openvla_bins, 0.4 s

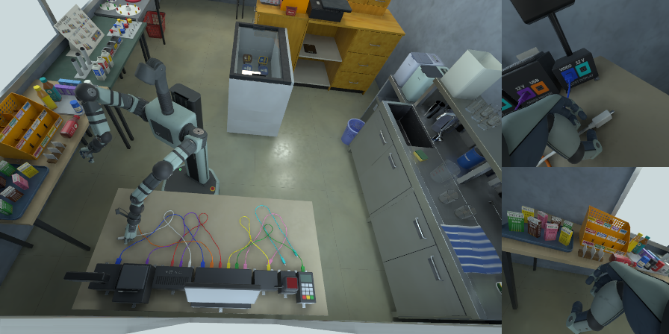R -965 -39 1340, -31 79 53, -86 -47 19, 22, tips 13 15 91, 14 63 92, 5 37 63, -8 33 56. L -684 386 1249, -54 53 65, -18 -83 53, 12, tips 14 -22 90, 15 -57 92, 6 -36 62, -8 -34 56. Base. Camera 1336, 12 -55 -83

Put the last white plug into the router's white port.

128 128 128 128 128 128 69 128 128 128 128 128 128 128 128 128 128 128 128 126 131 133 128 128 128 37 128 128 128 128 128 128 128 128 128 128 128 128 128 128 128
